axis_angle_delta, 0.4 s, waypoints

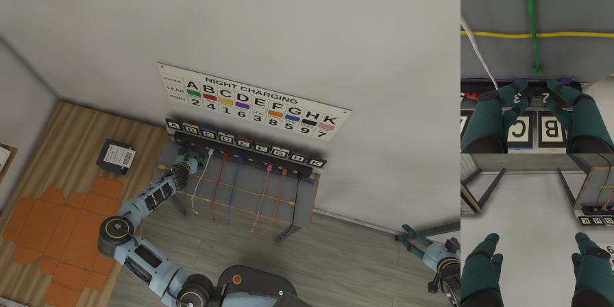R 391 -349 1230, 57 0 -82, 0 100 0, 112, tips 19 -66 131, 19 66 131, -19 66 131, -19 -66 131. L 548 430 899, 67 0 -74, 0 100 0, 28, tips 19 22 132, 19 -22 131, -19 -22 131, -19 22 131. Base. Camera 150 156 2227, 32 9 -94, 27 -96 0

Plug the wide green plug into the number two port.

right position: 0.0 0.0 0.0; thumb: 0.0 0.0 0.0; index: 0.0 0.0 0.0; middle: 0.0 0.0 0.0; ring: 0.0 0.0 0.0
left position: -0.8 0.0 -0.6; rotation: 0.00 1.00 -0.05 2.2; gripper: 2.6; thumb: 0.0 -0.1 0.0; index: 0.0 0.0 0.0; middle: 0.0 0.1 0.0; ring: 0.0 -0.1 0.0
base: 0.0 0.0 0.0
